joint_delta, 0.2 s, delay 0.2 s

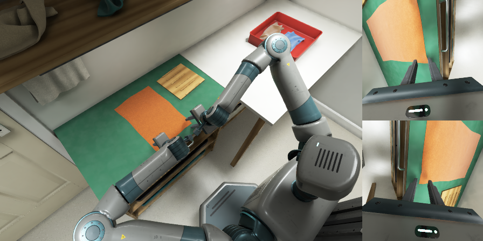R joints 121 16 -110 125 78 -74 21, 555 -16 31, 52 0 -85, 85 0 52, 36. L joints 106 46 -94 136 71 -87 1, 556 191 31, 53 0 -85, -85 0 -53, 36. Torso joints 458. Base. Camera 202 372 903, 39 -35 -85, -67 -74 0

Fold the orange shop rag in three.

R494523543402684498338510 L525479525388684480399510 B500500500
